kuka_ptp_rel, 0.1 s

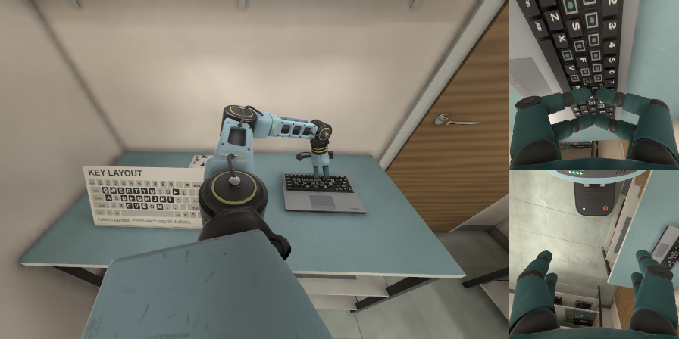R joints 144 19 -89 95 143 -101 -7, 285 -6 1236, 0 0 -100, 0 100 0, 112, tips 19 -66 131, 19 66 131, -19 66 131, -19 -66 131. L joints 84 86 -99 82 -80 61 60, 465 534 857, 25 -11 -96, 38 92 -1, 5, tips 19 10 109, 19 -11 110, -19 -6 108, -19 6 108. Torso joints 669. Base. Head 77 42. Camera 71 84 1376, 16 72 -68, 98 -22 0

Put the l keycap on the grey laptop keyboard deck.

L: PTP_REL {A1 -0.57, A2 -3.31, A3 0.21, A4 -2.71, A5 -0.29, A6 -0.54, A7 2.35}
L: GRIP(0.0)
